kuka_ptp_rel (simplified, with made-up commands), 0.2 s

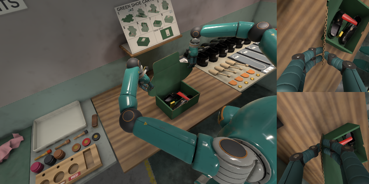R joints 113 54 -98 67 118 -82 -122, 585 -207 221, -2 9 -100, -90 43 5, 0, tips 0 -8 145, 12 5 146, -12 7 146. L joints 91 54 -58 74 -79 88 -112, 577 160 221, 3 -32 -95, -89 -44 12, 0, tips 0 8 145, 12 -6 146, -12 -6 146. Torso joints 466. Base. Camera 26 475 824, 66 -29 -70, -52 -85 -14

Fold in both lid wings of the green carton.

R: PTP_REL {A1 1.10, A2 1.26, A3 -0.65, A4 4.26, A5 -0.67, A6 1.35, A7 10.97}
L: PTP_REL {A1 -0.48, A2 1.85, A3 -0.14, A4 5.51, A5 -1.04, A6 -2.13, A7 11.27}
